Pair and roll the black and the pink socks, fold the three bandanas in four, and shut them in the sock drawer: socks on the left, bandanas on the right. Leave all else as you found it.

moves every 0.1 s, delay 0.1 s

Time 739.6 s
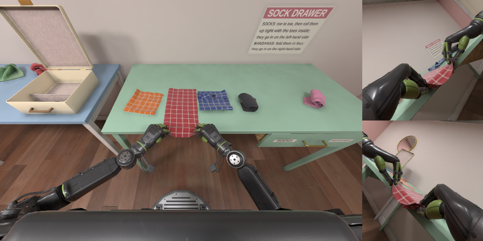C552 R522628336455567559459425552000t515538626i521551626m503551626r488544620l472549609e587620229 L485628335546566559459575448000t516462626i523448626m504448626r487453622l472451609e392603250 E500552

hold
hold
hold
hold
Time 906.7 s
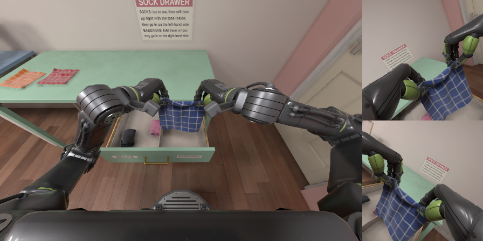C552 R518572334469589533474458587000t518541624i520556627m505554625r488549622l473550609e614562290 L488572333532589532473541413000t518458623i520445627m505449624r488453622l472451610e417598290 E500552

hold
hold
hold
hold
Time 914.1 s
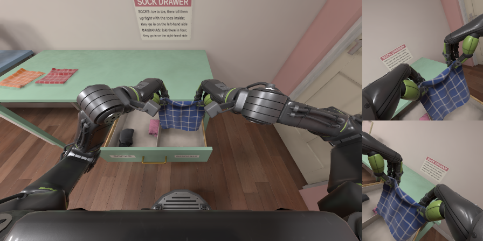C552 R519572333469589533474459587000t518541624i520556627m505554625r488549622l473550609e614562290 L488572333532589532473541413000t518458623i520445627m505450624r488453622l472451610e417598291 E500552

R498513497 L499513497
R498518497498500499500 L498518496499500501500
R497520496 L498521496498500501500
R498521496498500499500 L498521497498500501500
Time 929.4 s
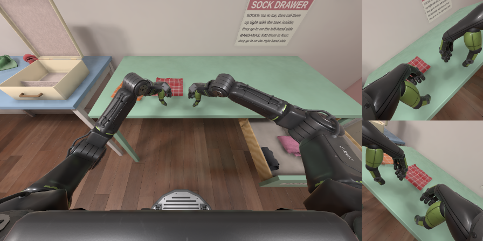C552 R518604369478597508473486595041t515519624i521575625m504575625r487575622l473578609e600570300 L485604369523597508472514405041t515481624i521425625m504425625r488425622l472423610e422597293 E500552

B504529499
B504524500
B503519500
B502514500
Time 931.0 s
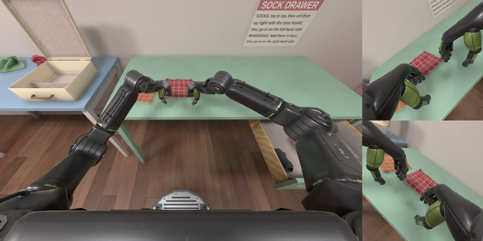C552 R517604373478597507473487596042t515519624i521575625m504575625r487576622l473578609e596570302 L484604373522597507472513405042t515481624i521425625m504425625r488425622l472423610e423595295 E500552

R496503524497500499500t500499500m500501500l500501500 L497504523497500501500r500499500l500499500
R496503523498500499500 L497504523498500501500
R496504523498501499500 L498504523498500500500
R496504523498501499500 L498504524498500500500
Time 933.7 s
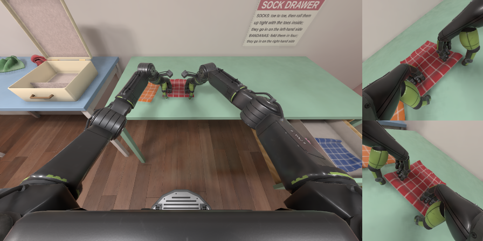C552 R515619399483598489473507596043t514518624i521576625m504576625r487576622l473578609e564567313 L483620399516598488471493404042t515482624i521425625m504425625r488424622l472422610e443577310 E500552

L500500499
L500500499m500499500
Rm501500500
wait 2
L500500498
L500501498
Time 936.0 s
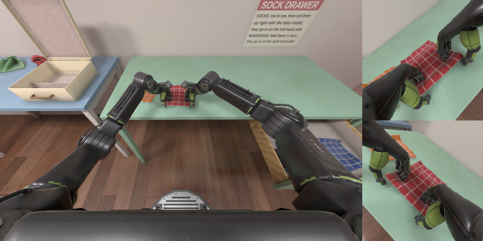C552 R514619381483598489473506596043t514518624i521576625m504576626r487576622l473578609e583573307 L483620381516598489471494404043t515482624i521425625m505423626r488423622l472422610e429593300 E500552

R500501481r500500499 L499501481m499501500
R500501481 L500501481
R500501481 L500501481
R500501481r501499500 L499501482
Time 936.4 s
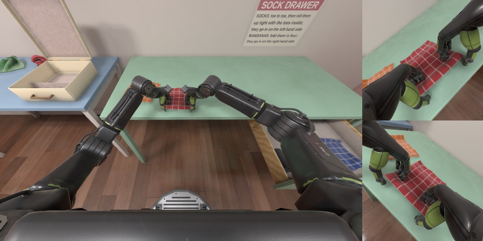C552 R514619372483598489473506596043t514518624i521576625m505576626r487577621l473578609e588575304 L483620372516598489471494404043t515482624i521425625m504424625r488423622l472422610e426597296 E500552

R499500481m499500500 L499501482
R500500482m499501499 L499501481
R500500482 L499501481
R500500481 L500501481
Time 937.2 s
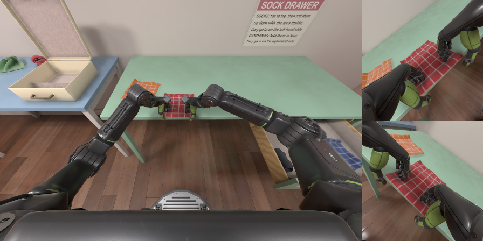C552 R514619357483598489473506596043t514518624i521576625m504576625r488577621l473578609e595577300 L482620358516598489471494404042t515482624i521425625m504424625r488423622l472422610e420602288 E500552

R499501494m500499500 L499500494m501501501
hold
R500501499
hold
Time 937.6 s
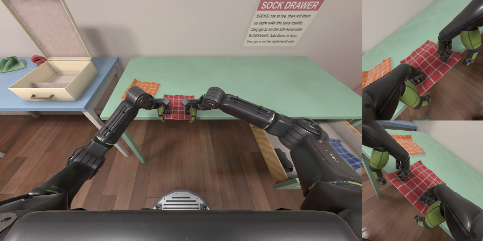C552 R514619355483598489473506596043t514518624i521576625m504576625r487576622l473578609e596578299 L482620355516598489471494404042t515482624i521425625m504424625r488423622l472422610e419603287 E500552

R500501498 L500501498
R500501496 L500501496
R500501494500500500500t501497500i500503500m500503500r500502500l500502500 L500501493500500500500t500503500i500497500m499497500r500498500l500497500
R501501493504500501500r500503500 L500500492504500499500
R502500493508500503500t500496500i500504500m500504500r500505500l500504500 L499498493509500497500t500504500i500496500m499495500r500496500l500496500
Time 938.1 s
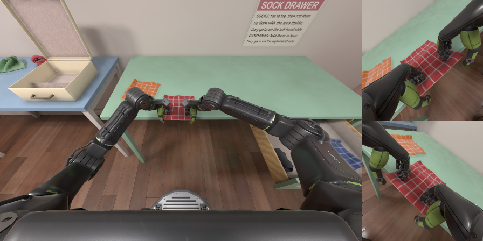C552 R514619353484598490473505596045t515517624i521577625m504577625r487577622l473579609e596578298 L482620354517598490471495404045t515483624i521423625m504423626r488423622l472420610e419603286 E500552

R502499494511500504500 L498497494512500496500m500496500
R501498496513501504500t500498500r500503499 L499496496513500496500t500502500i500498500
R500499498513501503500r500501500 L500498497513499497500m500499499
R500501499513501503500i500501500m500501500 L499501498513499497500t500501500r500499500
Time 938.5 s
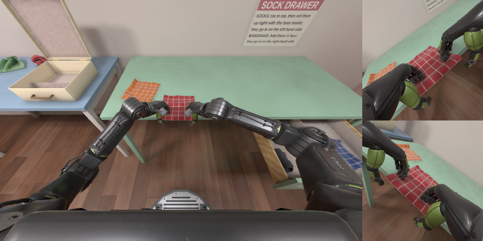C552 R515619352479598505474489596051t515514624i521580625m504580625r487581622l473583609e601582293 L482619353521598505472511405051t515486624i521420625m504419626r488420622l472417610e415607278 E500552

R500502499513501503500r500499500 L499502498513499497500
R500502499513501503500 L500502499513499498500
R500503499513501502500 L500502499513499498500
R500503498513501502500t500499500l500501500e503513486 L500502499514499497500t500501500i500499500l501499500
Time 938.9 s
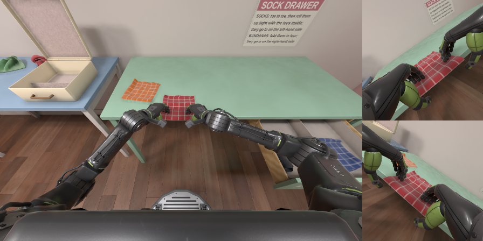C552 R515620353475593527476468592053t515513624i521581625m504581625r487581621l473583609e603587288 L482620353525593526474533409052t515487624i521420625m504419625r488419622l472417610e413611269 E500552

R500502498514501503500r500501500 L500503499514499497500
R499503499514501503500t500500499r501500500l499500500 L500503499513499497500l500500499
R499504500513501502500t500501500l500499500 L501504499513499498500
R499505501513502502500i500499500r500499500 L502505500513498498500t500499500i500501500r500501500l500501500
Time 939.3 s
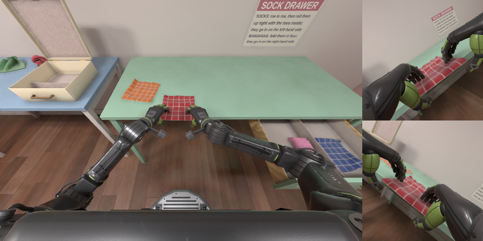C552 R514621353473585545479449583053t515513624i521581625m504581625r488581621l472583609e603594281 L482621354529585545477551417053t515487624i521419625m504419625r488419622l473417609e413615260 E500552

R499505501514503502500m500499500 L502505500513498498500m500501500
R498505500514502502500m501500500l500499500e493517485 L501505500514498498500m500499500l500501500
R498504501513502502500t500505500i500497500m500498500r500499500e493516486 L501504501514498498500t501494500i500502500m500501500r500501500
R499504501513502502500t500501500i500499500m501500500r500497500l500497500e491516485 L501505501513498498500t500497500i500503500m500504500r500503500l500503500
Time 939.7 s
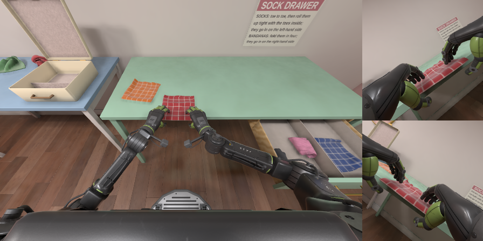C552 R514623355472575560482434573052t515514624i521580625m504580625r487581621l473583609e601602274 L483623355529575560481566427052t515487624i521420625m504419625r488420622l473418609e419620249 E500552

R499502501510502501500t500507500i500496500m500498500e492513488 L501503501510498499500t501491499i500505500m500502500
R499500502507501501500t500503500i500496500m500495500r500496500l500496500 L501501502507499499500t500497500m500503500r500505500l500505500
R499498503505500501500t500503500i500496500r500496500l500496500 L501498503504500499500i500503500m500504500
R499497503503500500500t500504500i500495500m500495500r500495500l500495500 L500496503503500499500t500494500i500503500m500503500r500505500l500505500
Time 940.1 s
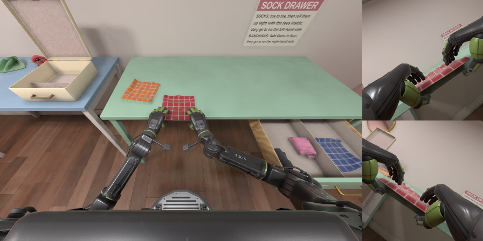C552 R513624356472564572485423563042t515519624i521575625m504577625r488577621l473579609e597607269 L483624356530563572484577438041t515480624i521425625m504422625r488424622l472422609e427624243 E500552

R499496502502500500500i500496500m500495500r500495500l500496500 L500496502t500498500i500504500m500503500r500504500l500504500
R500496501t500506499m500498500r500494500l500495500 L500496500t500497500i500504500m500504500r500505500l500505500
R500496499t500503500i500496500m500496500r500496500l500496500 L500495499t499498500i500504500r500505500l500504500
R500495498t500504499m500499499r500495500l500494500 L500496498i500504500m500509500r500505500l500505500
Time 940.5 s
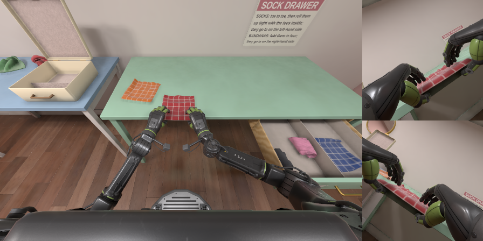C552 R513623357472562573485422561033t515524624i521571625m504572625r488570621l473573609e597608269 L483622357530562573484578440034t515477624i521429625m504427625r488429622l472427609e428624243 E500552

R500495498t501514497i500492498m500496499r500496500 L500496498t500497500i500504500m500504500r500505500l500505500
R500495498t500503500i500495500m500495500r500495500l500495500 L500496498t500497500i500504500m500505500r500505500l500505500
R500496498t499501501i500496500m500492501r500495500l500495500 L500496498t500497500i500504500m500504500r500505500l500505500
R500497498t499498502i500498501m500492501r500495500l500495500 L500497498t500491500i500504500r500505500l500505500
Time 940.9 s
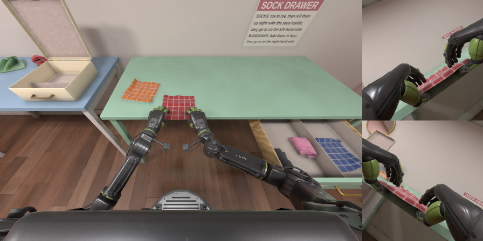C552 R513621356472562573485422561019t516533623i521564624m504568625r488566621l473568609e597607269 L483621357530562573484578440026t515474624i521433625m504433625r488435622l472433609e428624243 E500552

R500498498t500502501i500496500m500495500r500495500l500495500 L500498497t500497500i500504500m500504500r500505500l500505500
R500499497t500504500i500495500m500495500r500495500l500495500 L499499497t500496500i500504500m500504500r500505500l500505500
R500500497t500505500i500495500m500495500r500495500l500495500 L499500497t500497500i500504500m500504500r500505500l500505500
R500500497t500505500i500495500m500495500 Li500504500m500504500
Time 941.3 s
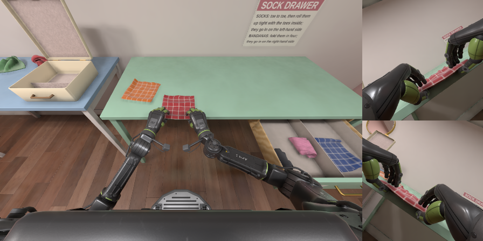C552 R513621356472562573485422561013t515532625i521560625m504560625r488559622l473561609e598607269 L483621356530562573484578440015t515468624i521439625m504439625r488442622l472440609e427624242 E500552

Rt500505500 Lt500496500i500504500m500504500
Rt501509498i500495499m500497499r500495500l500495500 L500499499t500496500i500504500m500504500
Rt502520492i499489496m500494497r500494500l500494500 Lt500496500i500505500m500504500r500505500l500505500
Rt503530485i499483492m500490495r500494500 Lt500496500i500505500m500504500
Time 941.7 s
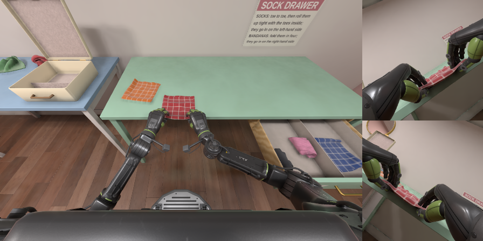C552 R513621355472562573485422561003t516538624i521556625m504556625r487554622l473556609e598607268 L483621355530562573484578440005t515464624i521443625m504443625r488444622l472442609e427624242 E500552

R500500499t503530484i499482492l500497500 L500500499t500496500i500505500m500504500r500506500l500505500
Lt500495500i500506499m500505500r500506500l501505500
Rt503528486m501490496 Lt500494500i500507499m500505500
Lt500498499i499507498m500506499
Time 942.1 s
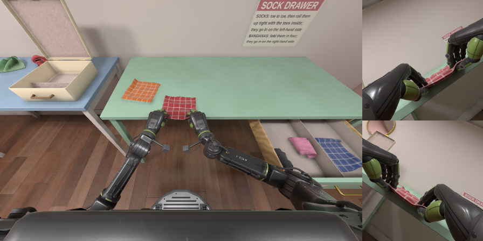C552 R513621355472562573485422560000t516542623i522556625m503556625r487550622l473552609e598607268 L483621355530562573484578440002t515463625i522446626m504446626r487451622l472449609e428624242 E500552

Rl500499500 Lt500493498i499504499m501503499
Rt503528485i498481492m501489495r500499500 Lt501479493i498511496m501507497r500501499
Lt503466486i498517493m501509495
Lt504461481i498521490m501511494
Rr500499500 Lt504462481
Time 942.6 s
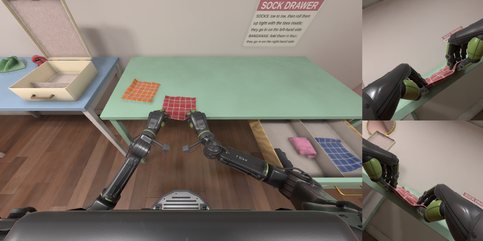C552 R513621355472562573485422561000t518542623i527555625m504555625r487550622l473551609e598607268 L483621355530562573484578440000t515462625i521447626m504447627r487452622l473451609e428624242 E500552

Rt501528486i492484493 Lt504462481m501512494
hold
Rl500499500
Ri492482492m501490495r500499500
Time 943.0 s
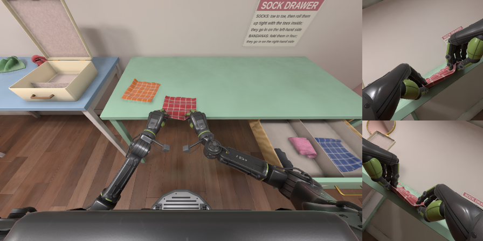C552 R513621355472562573485422561000t518543623i527555626m504554625r487549622l473551609e598608269 L483621355530562573484578440000t515461625i521446627m503447627r487452622l473451609e428624242 E500552

Rm501489495 Li498523490
Ri496480491
hold
Ri504478491
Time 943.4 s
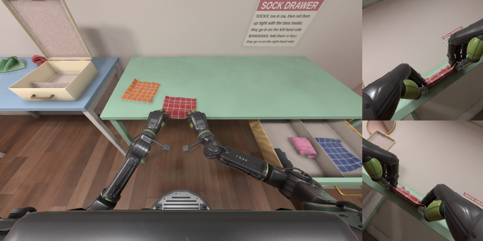C552 R513621355472562573485422561000t515544623i516558626m503553625r487548622l473550609e598607269 L483621355530562573484578440000t515461625i520446627m502448627r487452622l473451609e428624242 E500552

R500499500t504527486
R500496500 L499497500
R500492501499500500500i502477491l500499500 L499492501499500500500
R500484503498499501500 L500484503498501500500
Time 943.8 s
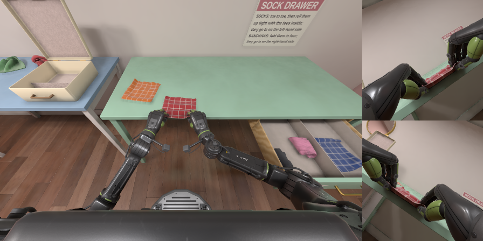C552 R513620355472562573485422561000t517544623i518558626m503552625r487548622l473550609e598607269 L483620355530562572484578440000t515461625i520446627m502448627r487452622l473451609e427624242 E500552

R500476504497499501500 L500476504497501500500
R500472505496499500500t502528485i500477490r500499500e508482518 L500472504495501500500
R500472505494498499500m501492496e509478522 L500471504494502500500
R500472504492498499500 L499471505493502501500
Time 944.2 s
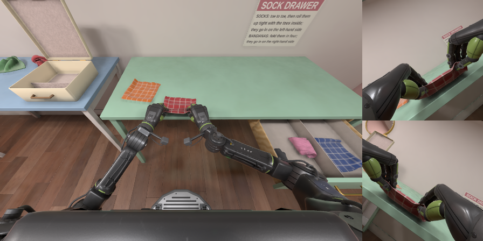C552 R513611357471566569485425565000t518544623i520558627m503551625r487547622l473549609e600603274 L483611357531566568483574435000t515461625i520446627m502448626r487453622l473451609e422621249 E500552

R500473504491498499500 L500472504492502501500
R500471504492498499500 L500471503492501501500
R500471503492498498500 L500472503492501501500e489482533
R501472502492498499500 L500471502492502501500e490480533
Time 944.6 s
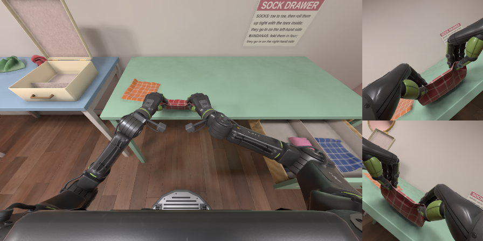C552 R513599359470575559482434573000t518543623i520558627m503551625r487547622l473549609e603593283 L483599359531574559481566427000t515460625i520446627m502448626r487453622l473451609e416615263 E500552

R500472501493498499500 L499471501493502501500
R500472500493499499500 L500471500493502501500
R500471499493499499500 L500472499493501501500
R500471499494498499500 L500471499493501501500
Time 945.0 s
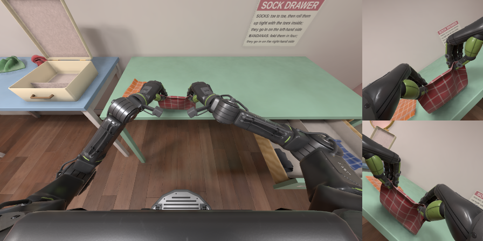C552 R514587359470581550480443580000t518543623i520558627m503551625r487547622l473549609e604583290 L483587359532581549478557421000t515460625i520446627m502448626r487453622l473451609e413607276 E500552

R500472498494498499500e501475513 L500471498493502501500
R500473495493499500500 L499473494494502501500
R500475490493499500500 L499475489494501500500
R500479483495499500500 L500479484495501500500
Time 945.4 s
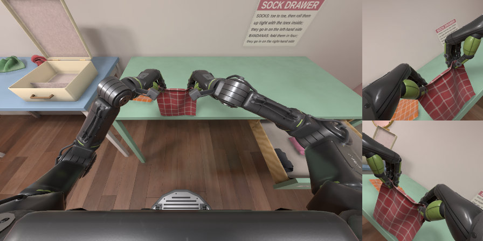C552 R513576357469586541477452585000t518543623i520558627m503551625r487547622l473549609e604573295 L483576357531586540475549416000t515460625i520446627m502448626r487453622l473451609e414599287 E500552

R501484478496499499500 L500484479496501500500
R501489475497499499500 L500489475497500500500
R500492474497500500500 L499492474497500501500
R500495474498500500500 L499496474497501501500
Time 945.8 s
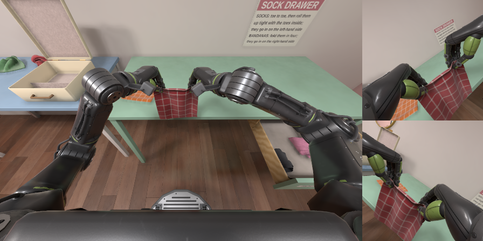C552 R514570348469588535476457587000t518543623i520558627m503550625r487547622l473549609e604568297 L483570348532588535475544414000t515460625i520446627m502448626r487453622l473451609e414595291 E500552

R499499474498499500500 L500499474t504463481
R500502473e505499497 L500502473499501500500
R500503473499499500500e504498497 L500503473499501500500
R500502478 L500503478
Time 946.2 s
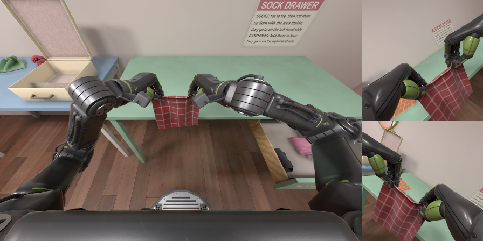C552 R513570336469589533476459588000t518543623i520558627m503550625r487547622l473549609e605568296 L483570336532589533473542413000t515460625i520446627m502448626r487453622l473451609e413596290 E500552

R500502485 L500502485499501500500
R500501492499499499500 L500501492
hold
L499499499
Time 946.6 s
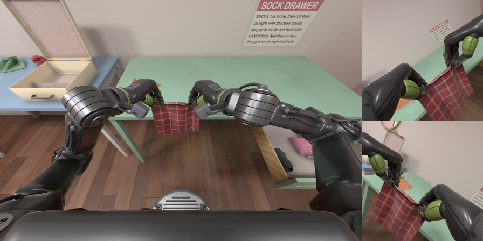C552 R513572331469589532474460588000t518543623i520558627m503550625r487547622l473549609e606568296 L483572331532589532473541413000t515460625i520446627m502448626r487453622l473451609e412597288 E500552

hold
hold
hold
hold
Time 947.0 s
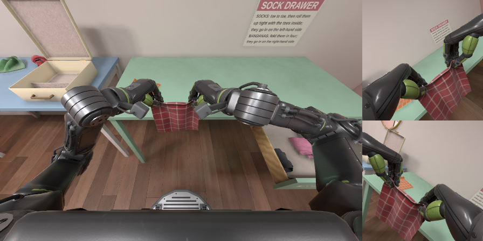C552 R513572331469590532474460588000t518543623i520558627m503550625r487547622l473549609e606568296 L483572331532589532473541413000t515460625i520446627m502448626r487453622l473451609e412597288 E500552

R499498499
hold
R500499499
hold
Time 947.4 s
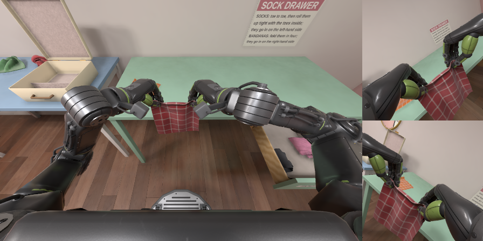C552 R513571331469590532474460588000t518543623i520558627m503550625r487547622l473549609e606567296 L483572331532589532473541413000t515460625i520446627m502448626r487453622l473451609e412597288 E500552

hold
hold
hold
hold
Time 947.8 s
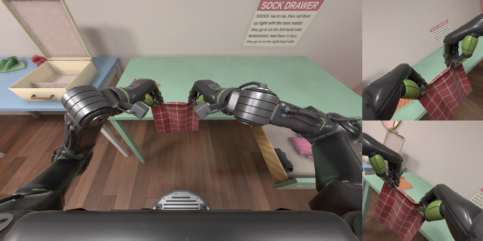C552 R513571331469590532474460588000t518543623i520558627m503550625r487547622l473549609e606568296 L483572331532589532473541413000t515460625i520446627m502448626r487453622l473451609e412597288 E500552

hold
hold
hold
hold
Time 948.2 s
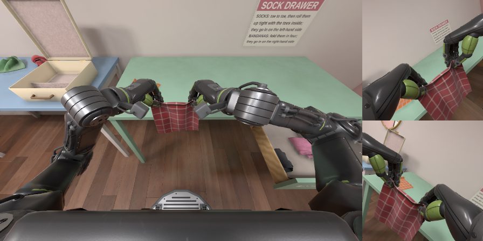C552 R513571331469590532474460588000t518543623i520558627m503550625r487547622l473549609e606568296 L483572331532589532473541413000t515460625i520446627m502448626r487453622l473451609e412597288 E500552

hold
hold
hold
hold
hold
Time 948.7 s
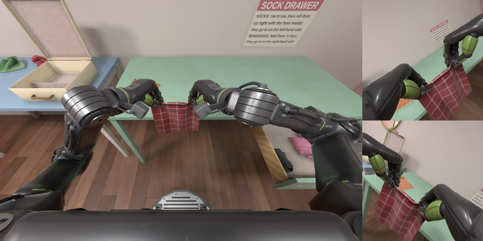C552 R513571331469590532474460588000t518543623i520558627m503550625r487547622l473549609e606568296 L483572331532589532473541413000t515460625i520446627m502448626r487453622l473451609e412597288 E500552

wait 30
B500499500
B499495500
B498490500
B498486500
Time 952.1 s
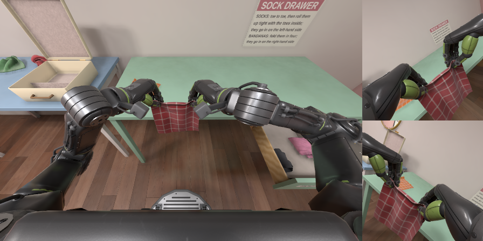C552 R513571331469590532474460588000t518543623i520558627m503550625r487547622l473549609e606568296 L483572331532589532473541413000t515460625i520446627m502448626r487453622l473451609e412597288 E500552

B497481500
B496476500
B496472500
B495468500
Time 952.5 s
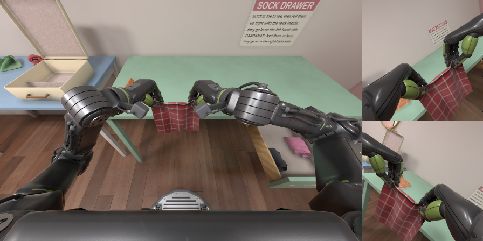C552 R513571331469590532474460588000t518543623i520558627m503550625r487547622l473549609e608567296 L483572331532589532473541413000t515460625i520446627m502448626r487453622l473451609e414597288 E500552

L501499499 B494463500
B493459500
B493456500
B493452500
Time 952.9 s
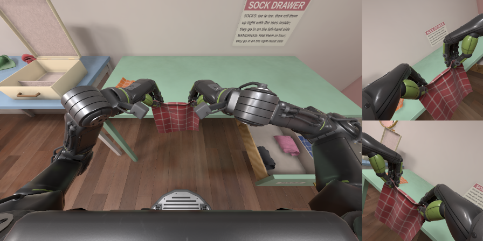C552 R513571331469590532474460588000t518543623i520558627m503550625r487547622l473549609e606568296 L483572331532589532473541413000t515460625i520446627m502448626r487453622l473451609e412597288 E500552

B492449500
B491445500
B491442500
B491440500
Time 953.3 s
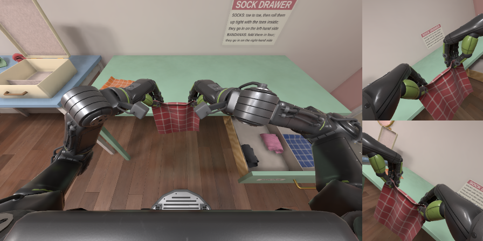C552 R513571331469590532474460588000t518543623i520558627m503550625r487547622l473549609e609568295 L483572331532589532473541413000t515460625i520446627m502448626r487453622l473451609e415597287 E500552

B490438500
B489436500
B489434500
B489432500
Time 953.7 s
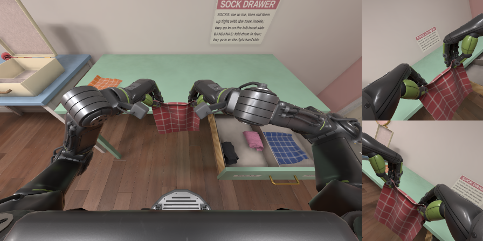C552 R513571331469590532474460588000t518543623i520558627m503550625r487547622l473549609e606568296 L483572331532589532473541413000t515460625i520446627m502448626r487453622l473451609e412597288 E500552

B489431500
B489431500
B489430500
B489430500
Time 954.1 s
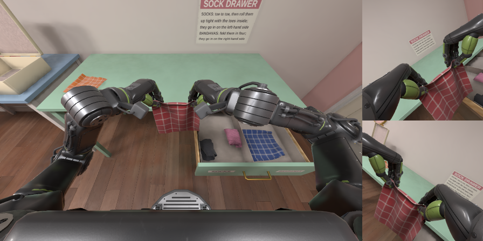C552 R513571331469590532474460588000t518543623i520558627m503550625r487547622l473549609e606568296 L483572331532589532473541413000t515460625i520446627m502448626r487453622l473451609e412597288 E500552

B489430500
B489430500
B489431500
B489432500
